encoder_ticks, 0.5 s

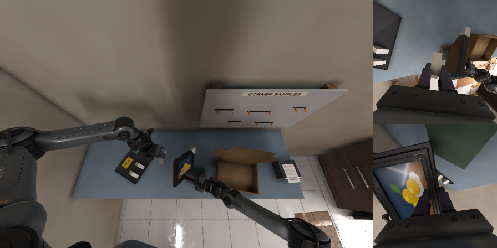R joints 29 30 -99 77 7 20 -15, 304 36 127, 15 92 -37, -73 -16 -67, 26. L joints 56 60 -87 116 -57 -13 -40, 353 196 277, 0 -34 -94, 6 -94 34, 22. Torso joints 744. Base. Head 15 63. Camera 221 17 1007, 44 12 -89, 26 -96 0
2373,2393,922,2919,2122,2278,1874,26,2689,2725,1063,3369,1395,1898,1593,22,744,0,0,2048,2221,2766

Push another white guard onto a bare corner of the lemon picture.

2371,2392,922,2918,2125,2281,1872,0,2738,2637,1077,3419,1330,1904,1616,19,745,0,0,2048,2222,2766
